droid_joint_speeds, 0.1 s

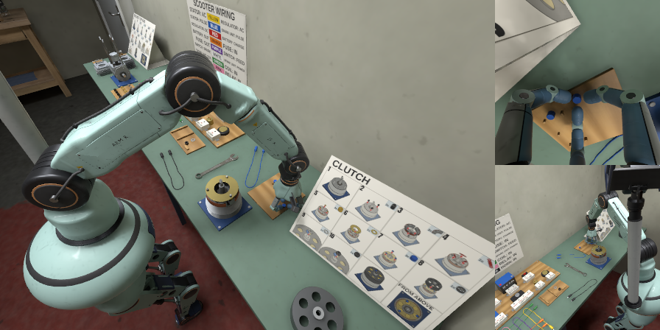R joints 25 49 87 5 38 -149, 494 -241 16, -1 1 -100, -50 87 1, 21, tips 0 -19 133, 16 9 132, -16 9 133. Torso joints 289. Base. Camera 109 -535 736, 41 55 -73, 79 -61 -2

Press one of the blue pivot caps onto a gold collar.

[0.00, 0.03, -0.01, 0.01, -0.02, -0.01, 0.85, 0.000, 0.000, 0.000, 0.000, 0.000, 0.000, 0.000, 0.000, 0.000, 0.000, 0.000, 0.000, 0.00]
